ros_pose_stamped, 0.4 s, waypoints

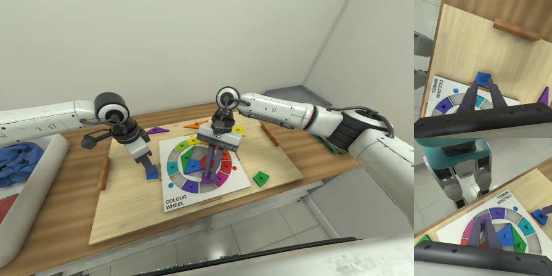R 373 -53 83, -39 25 -88, 54 84 0, 12. L 441 169 70, 0 0 -100, 82 57 0, 32. Base. Camera 148 -11 522, 66 -9 -74, -14 -99 0
right_pose: {position: {x: 0.3725, y: -0.0532, z: 0.0827}, orientation: {x: -0.272, y: -0.932, z: -0.066, w: 0.231}}
right_gripper: {position: 0.0119}
left_pose: {position: {x: 0.4415, y: 0.1693, z: 0.0703}, orientation: {x: 0.463, y: 0.886, z: -0.001, w: 0.002}}
left_gripper: {position: 0.0320}
base: {forward: 0.0000, left: 0.0000, turn_left: 0.000}

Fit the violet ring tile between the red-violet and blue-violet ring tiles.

right_pose: {position: {x: 0.3563, y: -0.0414, z: 0.0618}, orientation: {x: -0.215, y: -0.947, z: -0.051, w: 0.234}}
right_gripper: {position: 0.0002}
left_pose: {position: {x: 0.4417, y: 0.1690, z: 0.0704}, orientation: {x: 0.464, y: 0.886, z: -0.001, w: 0.002}}
